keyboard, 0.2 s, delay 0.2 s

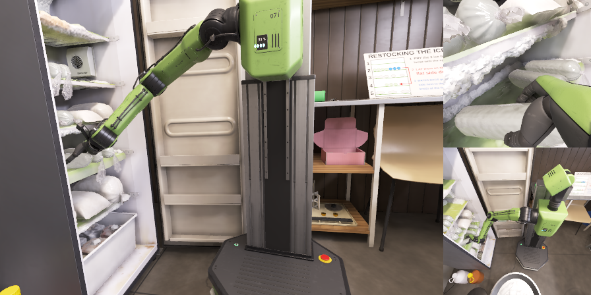R -626 195 926, -80 58 -16, -24 -6 97, 42, tips 15 17 124, 20 75 125, 4 74 125, -13 72 122. Base. Camera 882, -1 19 98, 100 5 0

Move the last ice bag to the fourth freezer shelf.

> f3 x15
